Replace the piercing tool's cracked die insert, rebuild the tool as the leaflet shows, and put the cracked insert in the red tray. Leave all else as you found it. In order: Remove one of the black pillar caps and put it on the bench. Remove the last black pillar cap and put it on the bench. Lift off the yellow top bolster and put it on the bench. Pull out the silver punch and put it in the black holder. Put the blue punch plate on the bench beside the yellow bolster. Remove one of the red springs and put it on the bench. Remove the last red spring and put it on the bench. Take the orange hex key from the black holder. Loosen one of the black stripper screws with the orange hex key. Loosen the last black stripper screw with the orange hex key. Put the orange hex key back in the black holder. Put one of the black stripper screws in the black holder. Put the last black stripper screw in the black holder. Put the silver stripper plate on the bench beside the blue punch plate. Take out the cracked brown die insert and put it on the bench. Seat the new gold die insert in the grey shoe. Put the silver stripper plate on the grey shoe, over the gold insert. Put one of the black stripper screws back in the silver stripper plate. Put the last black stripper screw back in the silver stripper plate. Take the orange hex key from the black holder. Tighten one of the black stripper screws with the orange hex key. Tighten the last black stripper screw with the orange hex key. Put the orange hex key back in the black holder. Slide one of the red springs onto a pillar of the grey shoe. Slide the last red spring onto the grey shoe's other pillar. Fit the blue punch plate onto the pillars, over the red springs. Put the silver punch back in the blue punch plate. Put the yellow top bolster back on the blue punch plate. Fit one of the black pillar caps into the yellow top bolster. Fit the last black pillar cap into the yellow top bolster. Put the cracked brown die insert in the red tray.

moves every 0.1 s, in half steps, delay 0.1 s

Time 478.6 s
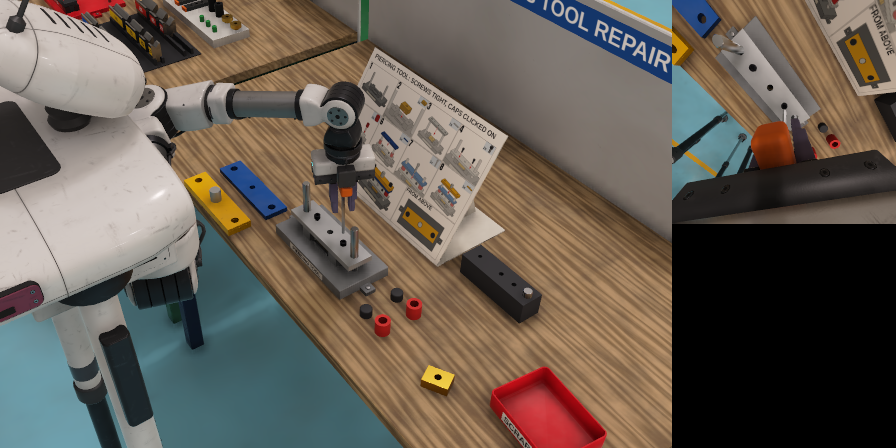C541 R503748541500600501600500506021e416703555

R500498500502618501500e497500501
R500500500500618500500
R501500503500608500500e497508501
R500500500500592500500e495486497
R500500500502556501500
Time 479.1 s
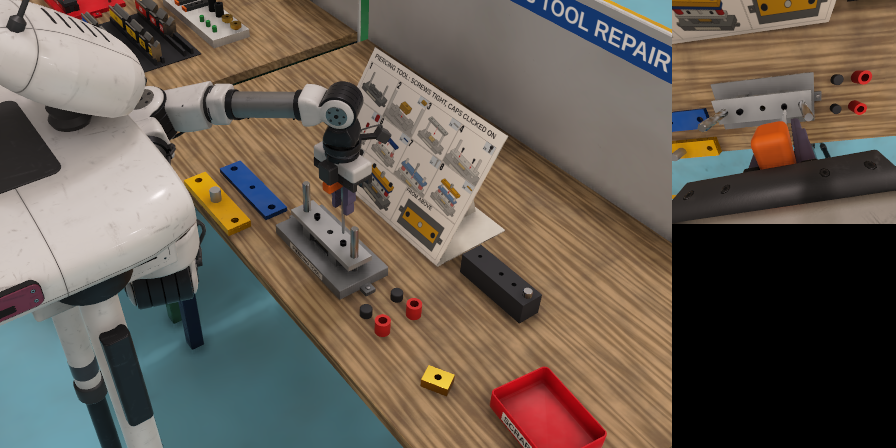C541 R503748541501600501559500420021e415704555

R500500500500522500500
R500500500
hold
hold
hold
hold
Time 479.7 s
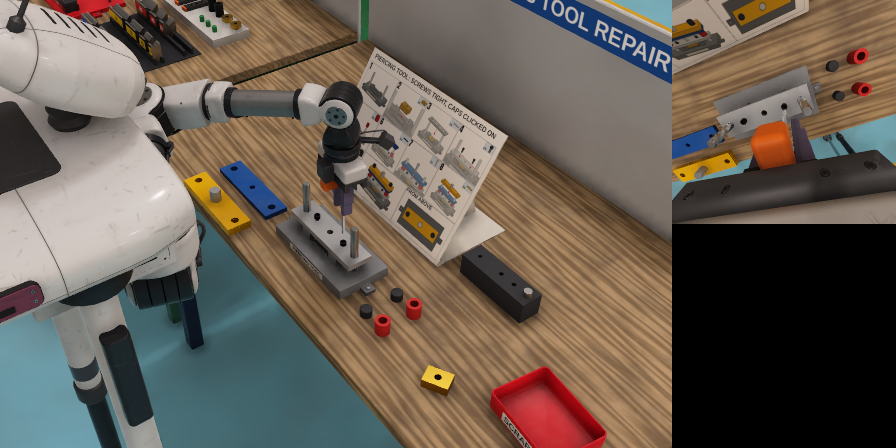C541 R503748541501600501545500411021e415702555

R500514500
R500528500
R500532500
R499528502
R500520500
R500516500500496500500
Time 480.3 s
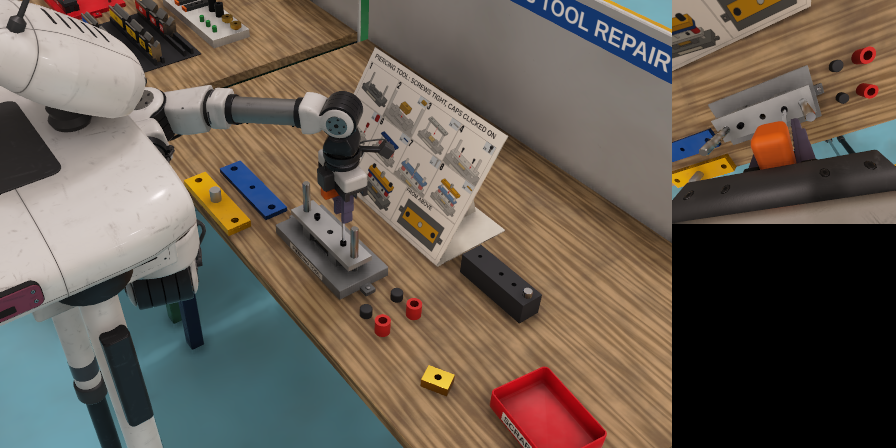C541 R503754541501600501545500411021e414705555

R500508500500466500500
R500506500500430500500
R500506500500402500500
R500506500500388500500
R500506500500380500500
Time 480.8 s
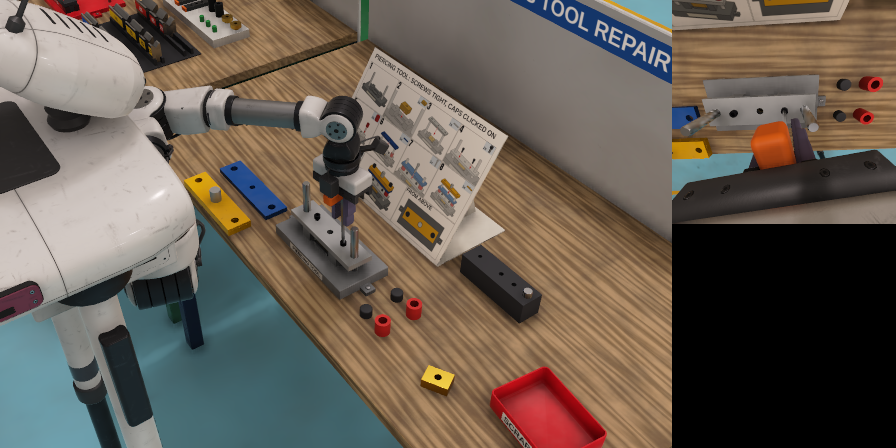C541 R503755541501600502577500436021e414703555

R500504500500378500500
R501504498498378499500
R501504498498380499500
R501504498500380500500
R501504498500378500500
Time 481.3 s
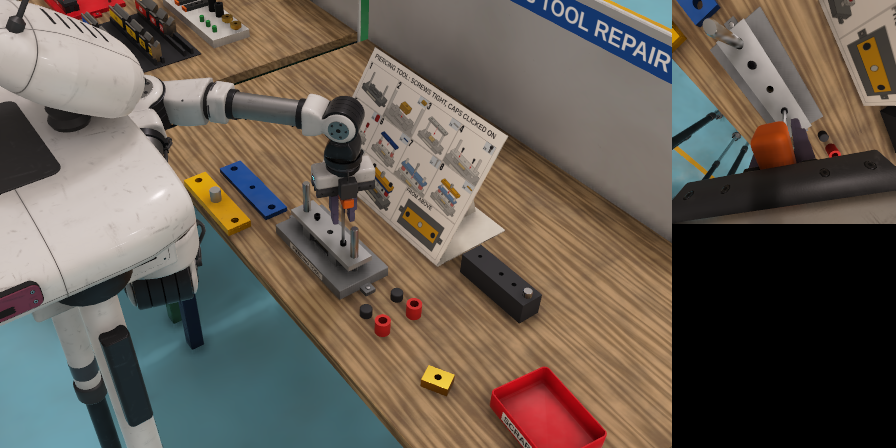C541 R503755541500600501594500535021e415697554

R501504498498378499500
R500504500498378499500
R501504498498380499500
R503504499498380499500
R503504499498378499500e502482494
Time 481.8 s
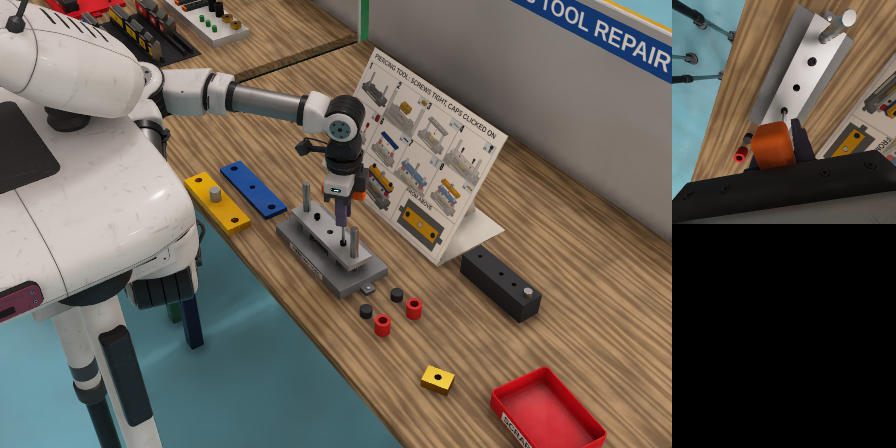C541 R503755541499600500516500599021e415689552

R502504501498378499500e497504501
R502504501498378499500
R502504501498380499500e497504501
R503504499498380499500e496508502
R502504501500378500500
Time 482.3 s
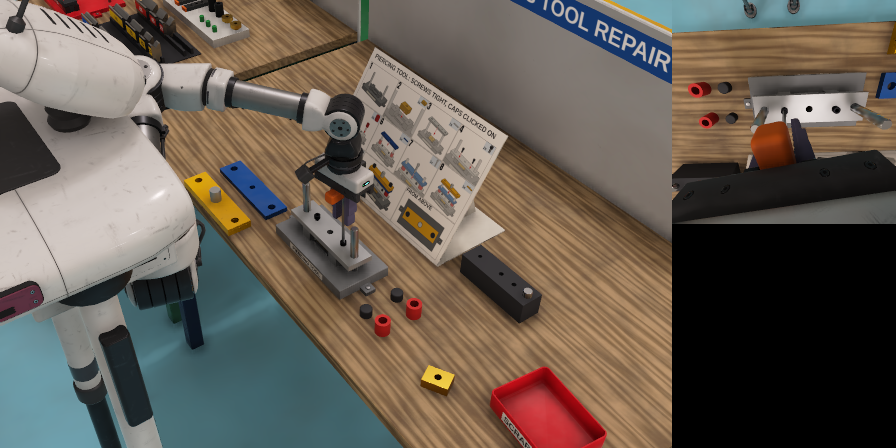C541 R503755541500600499422501563021e415686551

R500504500499378497500e496504499
R500504500499378497500e493506500
R502504501498378499500
R502504501498380499500e499506502
R500504500500392500500e498512503
